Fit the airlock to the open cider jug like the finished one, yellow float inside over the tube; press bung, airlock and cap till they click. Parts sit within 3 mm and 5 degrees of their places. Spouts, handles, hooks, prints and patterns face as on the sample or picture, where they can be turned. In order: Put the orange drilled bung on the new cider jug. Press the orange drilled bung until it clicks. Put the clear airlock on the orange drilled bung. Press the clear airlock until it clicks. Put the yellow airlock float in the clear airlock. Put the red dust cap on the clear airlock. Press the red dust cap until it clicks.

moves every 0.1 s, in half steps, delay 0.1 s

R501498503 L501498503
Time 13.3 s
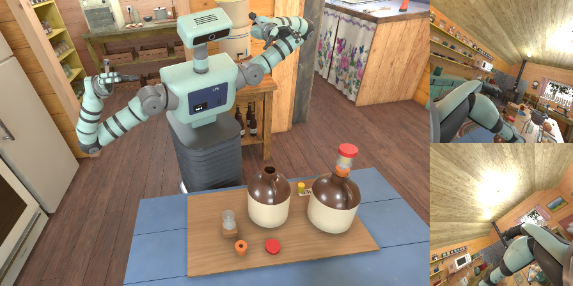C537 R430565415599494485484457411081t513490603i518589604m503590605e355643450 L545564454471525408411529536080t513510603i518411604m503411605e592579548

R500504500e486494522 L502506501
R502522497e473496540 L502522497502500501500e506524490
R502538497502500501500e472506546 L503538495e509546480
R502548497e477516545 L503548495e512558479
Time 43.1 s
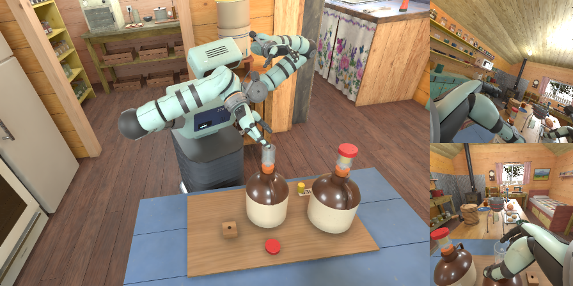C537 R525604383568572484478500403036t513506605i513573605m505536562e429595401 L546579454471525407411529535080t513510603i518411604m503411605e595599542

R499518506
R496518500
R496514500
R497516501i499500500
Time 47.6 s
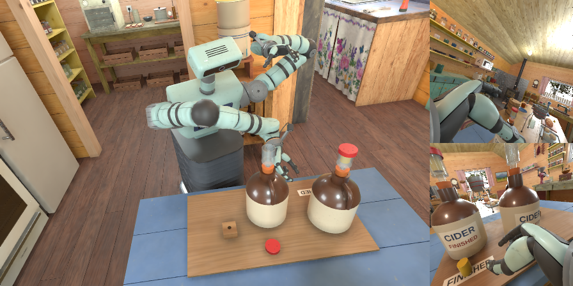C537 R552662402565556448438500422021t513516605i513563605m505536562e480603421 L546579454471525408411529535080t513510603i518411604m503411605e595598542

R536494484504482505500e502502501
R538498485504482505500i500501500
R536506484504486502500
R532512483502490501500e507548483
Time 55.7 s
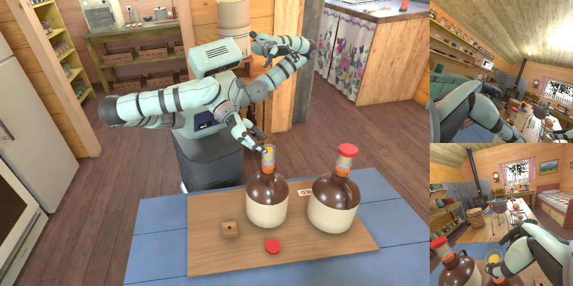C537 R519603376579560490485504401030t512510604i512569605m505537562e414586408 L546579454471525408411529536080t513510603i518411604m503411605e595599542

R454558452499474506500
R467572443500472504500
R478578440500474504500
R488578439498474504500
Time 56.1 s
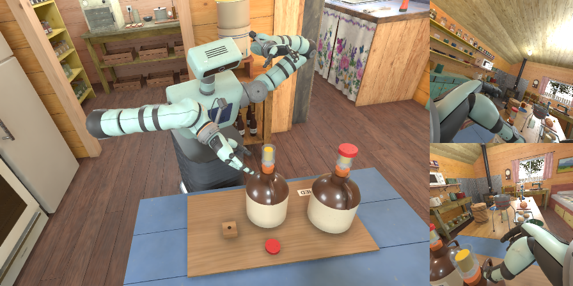C537 R509615367577563505504503400039t512504604i512575605m505537562e402596405 L546579454471525408411529536080t513510603i518411604m503411605e595599542

R497580439497476501500e511546476
R503582440497478501500e521546475
R506582444498480499500e529552473
R508586448499484497500
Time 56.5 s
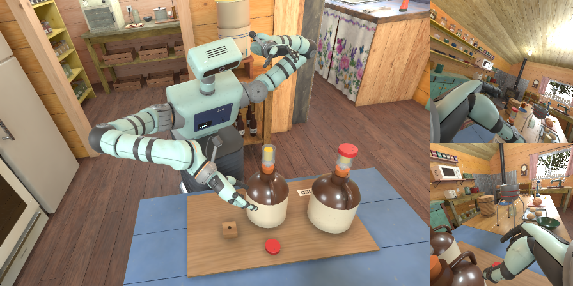C537 R509633354574565518522502403039t512504604i512575605m505537562e403607401 L546579454471525408411529535080t513510603i518411604m503411605e595599542

R508586452497486496500
R508584461497488496500
R507576472499492497500
R508564482500496496500
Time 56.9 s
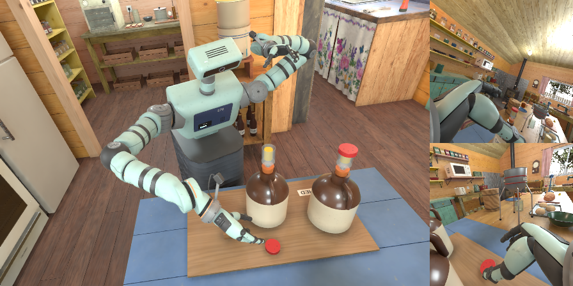C537 R510653343573563526534501406039t512504604i512575605m505537562e409621395 L546579454471525408411529535080t513510603i518411604m503411605e595599542

R511546492
R513532501499498497500
R507516504
R503502504
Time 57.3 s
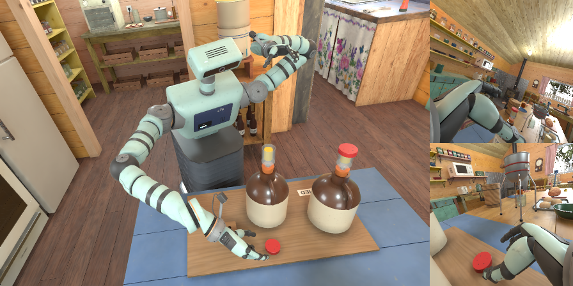C537 R513665340573562529536500407039t512504604i512575605m505537562e413631394 L546579454471525408411529535080t513510603i518411604m503411605e595599542

hold
hold
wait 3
R500494504
hold
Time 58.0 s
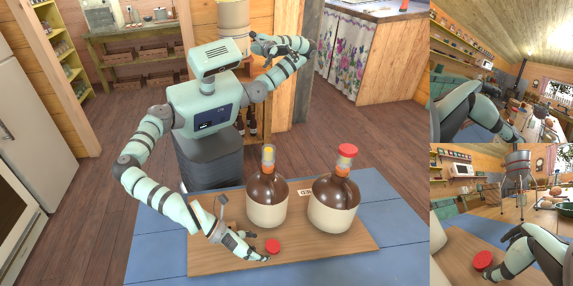C537 R513665340574561529536500407039t512504604i512575605m505537562e413631394 L546579454471525408411529535080t513510603i518411604m503411605e595599542

hold
hold
R512506507t500501500i500499500
R523518513
R526520515
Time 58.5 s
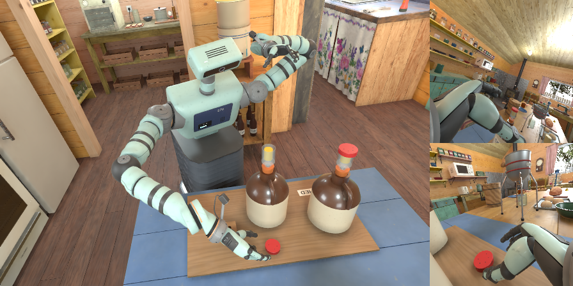C537 R515666341574561529536500407039t512504604i512575605m505537562e414631394 L545579454471525408411529535080t513510603i518411604m503411605e595599542

R526518515
R523516513
R518512510t500502500i500497500
R512508507t500505500i500495500
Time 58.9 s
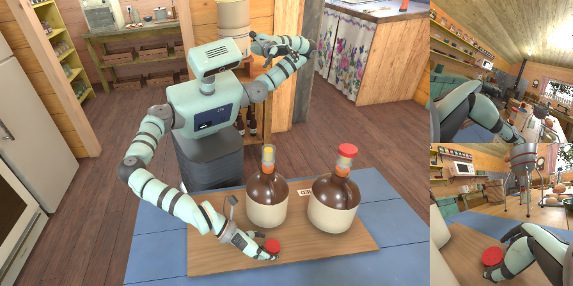C537 R520671343574561529536500407038t512505604i512574605m505537562e418633393 L546579454471525408411529535080t513510603i518411604m503411605e595599542

R508504507t500502500i500498500
R504500505t500504500i500496500
Rt500499500i500501500
Rt500499500
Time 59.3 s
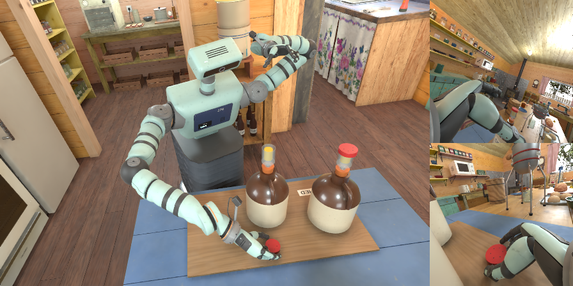C537 R523673344574561529536500407033t513508604i512570605m505537562e420634393 L546579454471525408411529535080t513510603i518411604m503411605e595599542

Rt500502500i500497500
Rt500505500i500495500
hold
Rt500505500i500495500
Rt500504500i500495500
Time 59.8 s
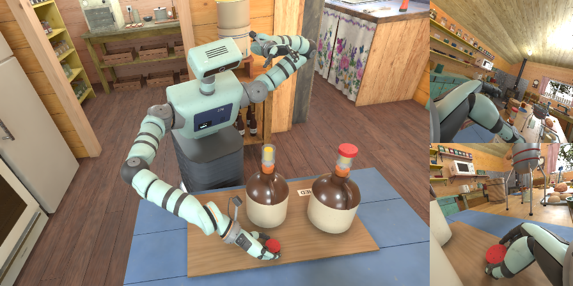C537 R523673344574561529536500407028t513511604i512566605m505537562e420634393 L546579454471525408411529535080t513510603i518411604m503411605e595599542

Rt501500500i500499500
Rt501505500i501495500
Rt500510499i501491499m500500497
R498494504t500513498i501488498
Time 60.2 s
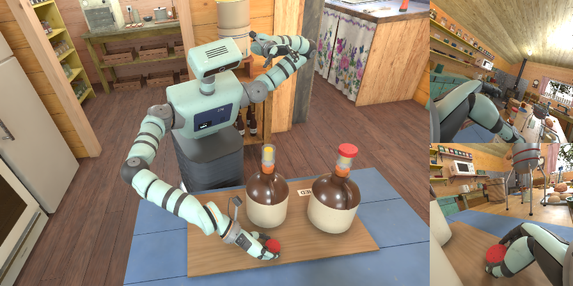C537 R523673344574561529536500407026t513512605i513564606m505537562e420634393 L546579454471525408411529535080t513510603i518411604m503411605e595599542

R498476504i501489498
R498454504500502500500t501514498i502487497m500500497
R494428503500508500500
R488410505501512498500t501513498m500500497
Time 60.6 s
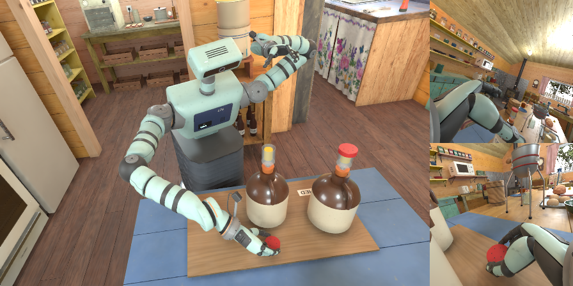C537 R522666344574561528535500406024t513514604i513563605m505537558e420631393 L546579454471525408411529535080t513510603i518411604m503411605e595599542

R485400506501516498500i501487498m500500497e486422513
R483396506501520498500
R484394509501522498500
R485394510501524498500m500500498
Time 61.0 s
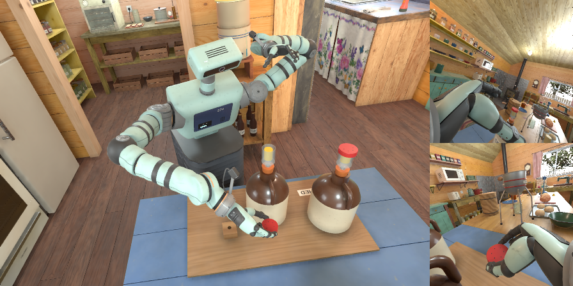C537 R519645344578560518522500402024t513514604i513563605m505537555e416613395 L546579454471525408411529535080t513510603i518411604m503411605e595599542

R490394515499524497500
R493396521501524498500
R498396529500526500500
R503398536500528500500
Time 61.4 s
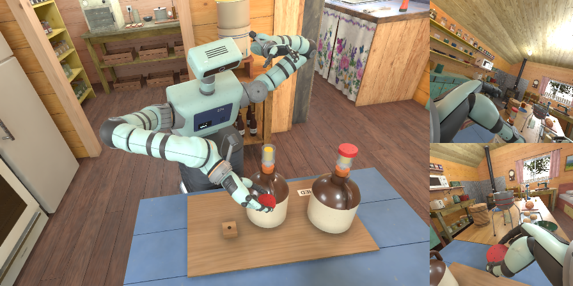C537 R518622347581559503504500400024t513514604i513563605m505537553e414600400 L546579454471525408411529535080t513510603i518411604m503411605e595599542

R508406548500528500500
R513414560501528503500
R518430571501526503500e534438537
R519452581501522503500
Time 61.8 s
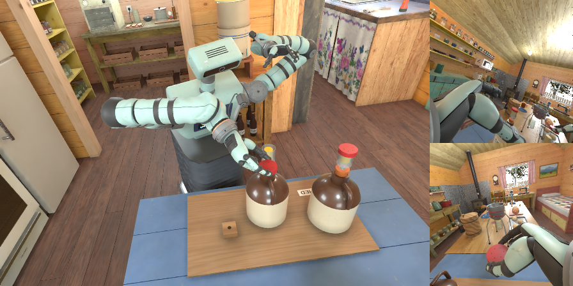C537 R520602357579560486482500402024t513514604i513563605m505537553e417587407 L546579454471525408411529535080t513510603i518411604m503411605e595599542

R514478578500518504500
R510498569501514503500e524484511
R505512553502508501500e514500499
R501516535
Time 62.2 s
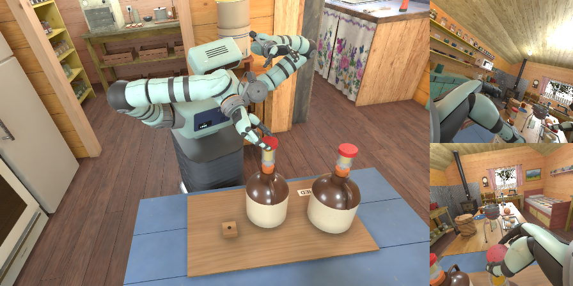C537 R523599373575561476470500405024t513514604i513563605m505537553e423578413 L546579454471525407411529535080t513510603i518411604m503411605e595599542

R498508520
R498500508499500502500
hold
hold
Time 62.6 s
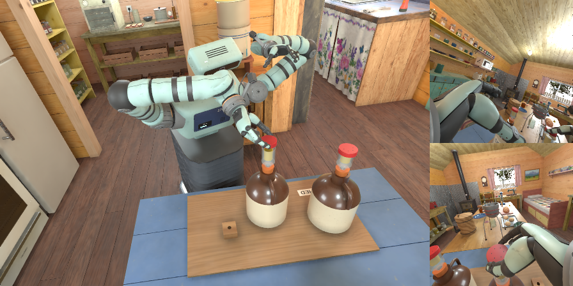C537 R523601376575562475469500405024t513514604i513563605m505537553e423578413 L546579454471525408411529535080t513510603i518411604m503411605e595599542

hold
Rt502514498m500501499
hold
R497498501
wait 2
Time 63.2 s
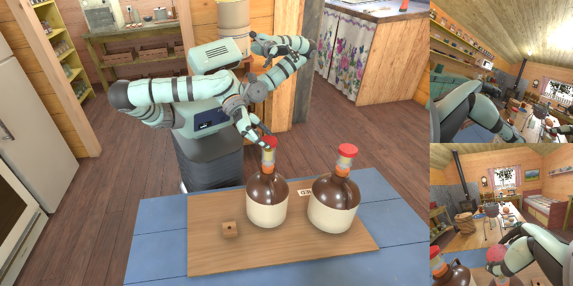C537 R523602376575562476469500405024t514514605i513563605m505538552e423578413 L546579454471525408411529535080t513510603i518411604m503411605e595599542

hold
R498502499502500501500
R498506499503500504500
R498508499503500504500
R497508501
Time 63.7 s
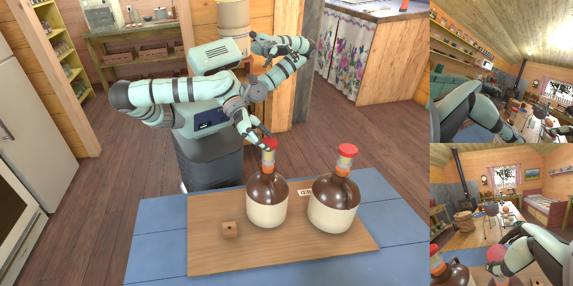C537 R523603376574563476469500405024t514514605i513563605m505538552e424578413 L546579454471525408411529535080t513510603i518411604m503411605e595599542

R497506501
R497506501
R497506501
R499506502
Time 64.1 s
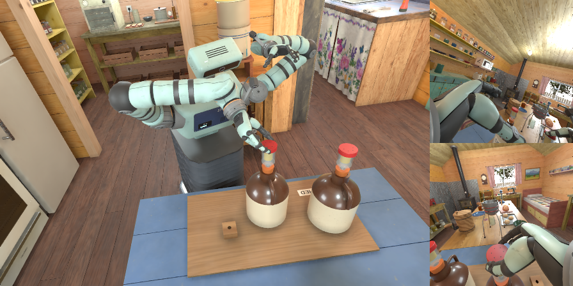C537 R523605375573564477469501405024t514514605i513563605m505538552e424578413 L546579454471525408411529535080t513510603i518411604m503411605e595599542

R498506504
R496506503
hold
R497498501
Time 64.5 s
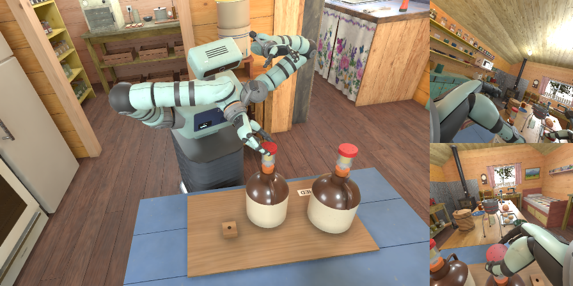C537 R523607376573564477469501405024t514514605i513563605m505538552e424579412 L546579454471525408411529535080t513510603i518411604m503411605e595599542

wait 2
Rt500507499i500493499
Rt499500500i500499500
Rt500499500i500501500
Rt500499500i500502500
Rt500498500i500502500
Rt500497500i500503500
Rt499496500i500504500m500499504
Rt499498500i500504500m500498506
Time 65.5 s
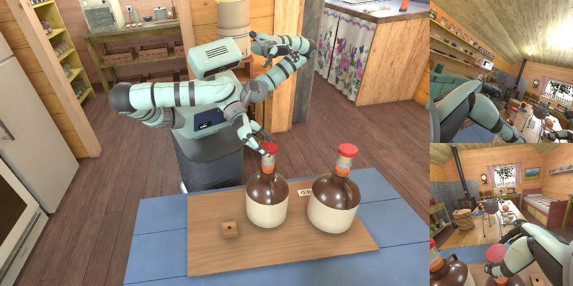C537 R523607376573564477469501405029t514511605i513566606m505538552e424579412 L546579454471525408411529535080t513510603i518411604m503411605e595599542

Rm500499507
Rm500500505
R497492501t500497500i500503500m500500504
R497480501501500503500
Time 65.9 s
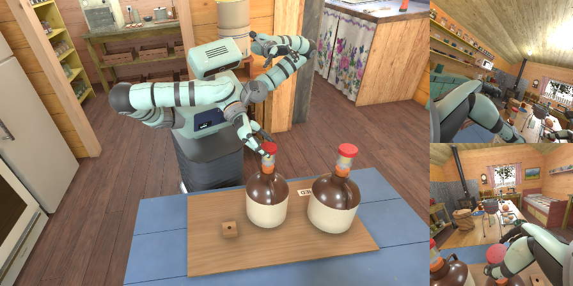C537 R523607376573564477469501405032t513509605i513570606m505536559e424579412 L546579454471525408411529535080t513510603i518411604m503411605e595599542

R501474510502500508500m500500502
R506478526504500514500
R510484535505500516500e529490509
R511490538506500517500e532496504
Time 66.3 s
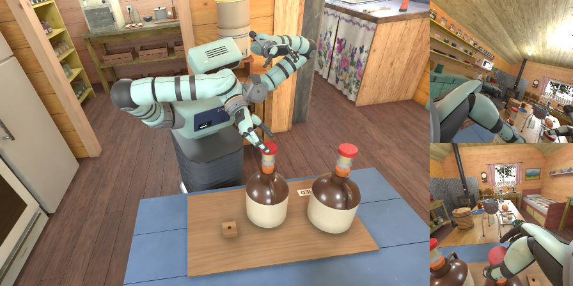C537 R524603378569568478469500405036t513506605i513572606m505536562e426576414 L546579454471525408411529535080t513510603i518411604m503411605e595599542

R508498532506500515500e528502499
R504504518e517508494
R499508506e508512490
R496510503
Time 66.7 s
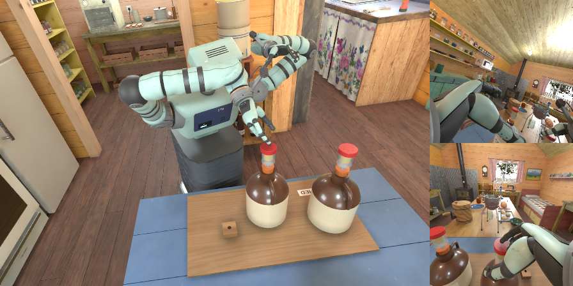C537 R526603384562576480469501405036t513506605i513572606m505537562e431576415 L546579454471525408411529535080t513510603i518411604m503411605e595599542

R496510503
R497516501
R498520499
R497526496
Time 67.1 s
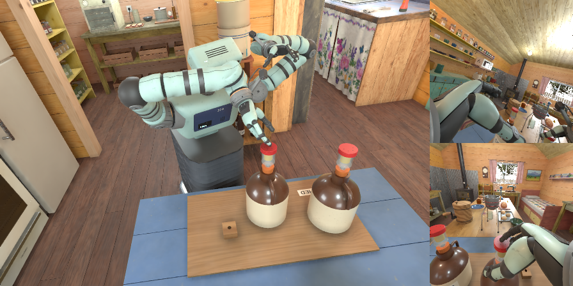C537 R526605385563575479469499405037t513506605i516574606m505537562e431577414 L546579455471525407411530535080t513510603i518411604m503411605e595599541

R498526495i496497500
R499524493
R502516492i493496500
R501506494t499500500
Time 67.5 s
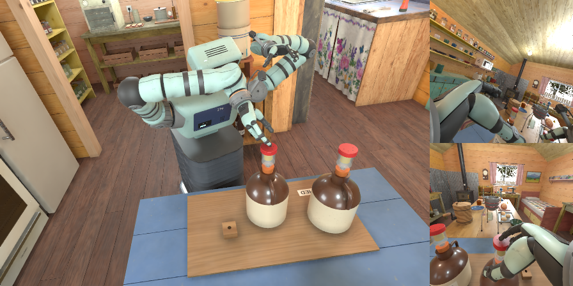C537 R525606385563574478469497405037t513506605i518575605m505537562e431577414 L546579455471525407411530535080t513510603i518411604m503411605e595599541

R501494494i492496500
R499486497i493496500
R489476503i494497499
R476464510
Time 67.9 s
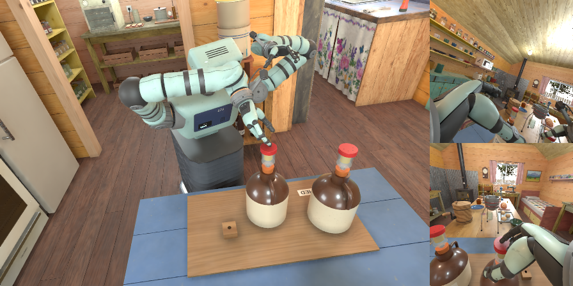C537 R526604384562575479469499405036t513506605i512571606m505537562e431577414 L546579454471525408411529535080t513510603i518411604m503411605e595599541

R464458515i500501500
R454464518i501503500e465502497
R450472516i502503500e462510490
R452484512e465512490
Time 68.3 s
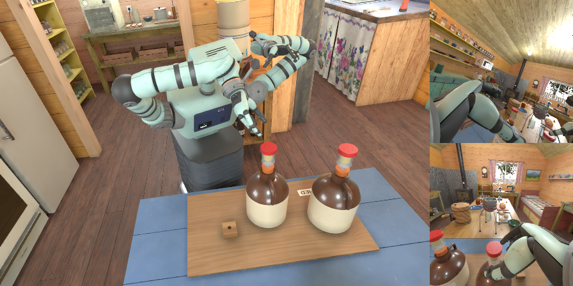C537 R519597387563575480469500405035t512506605i511571605m505537562e425575416 L546579455471525407411529535080t513510603i518411604m503411605e595599542

R458490514e470512492
R466492511
R477494508
hold
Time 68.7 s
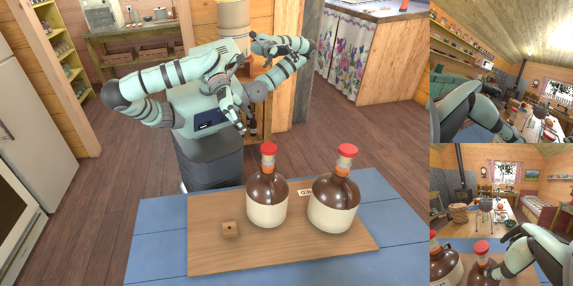C537 R510594389563575480469501405036t512506605i513573605m505537562e417577415 L546579454471525408411529536080t513510603i518411604m503411605e595599541

R496498503
hold
hold
hold
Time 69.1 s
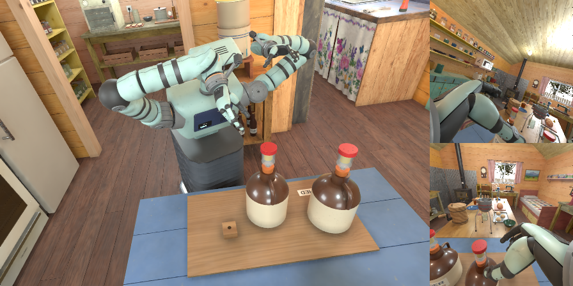C537 R509594390563575480469501405036t512506605i513573605m505537562e416577415 L546579454471525408411529535080t513510603i518411604m503411605e595599542

hold
hold
hold
hold
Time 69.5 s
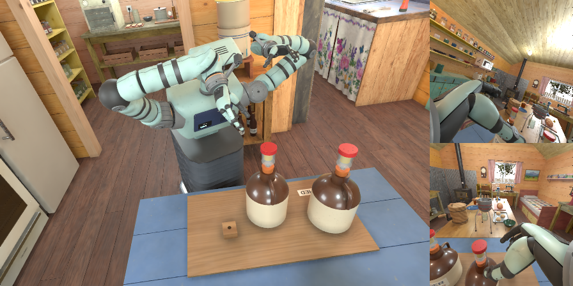C537 R509594390563575480469501405036t512506605i513573605m505537562e416577415 L546579454471525408411529535080t513510603i518411604m503411605e595599542

hold
hold
hold
hold
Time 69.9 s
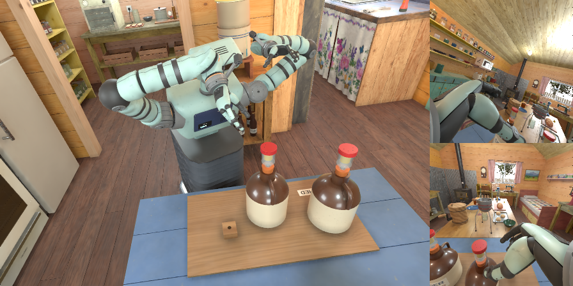C537 R509594390563575480469501405036t512506605i513573605m505537562e416577415 L546579454471525408411529535080t513510603i518411604m503411605e595599542

done
